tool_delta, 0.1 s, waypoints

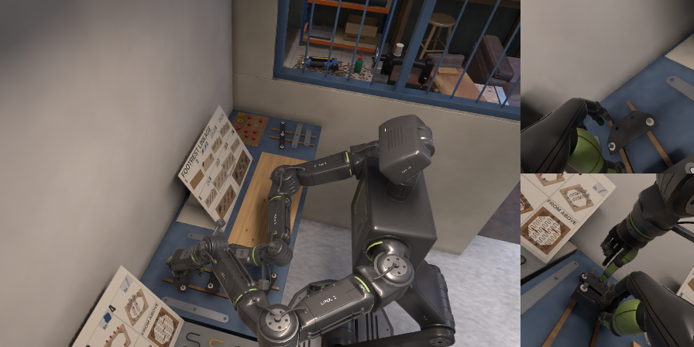R -68 1077 605, -32 94 6, -93 -33 18, 0, tips 15 41 124, 24 54 125, 6 54 126, -10 42 56, -22 41 51. L -184 1066 605, 1 100 0, 97 -1 -26, 67, tips 15 -6 124, 24 -88 125, 6 -88 125, -10 -40 66, -22 -39 60. Base. Camera 1950, 3 71 70, 100 -4 0

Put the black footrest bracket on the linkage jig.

R499501499500500501500t502516494i499493497m500492496r499500499l500500500 L523469524502500501501t500500500i500500500m500500500r499500500l500500500 B500500501
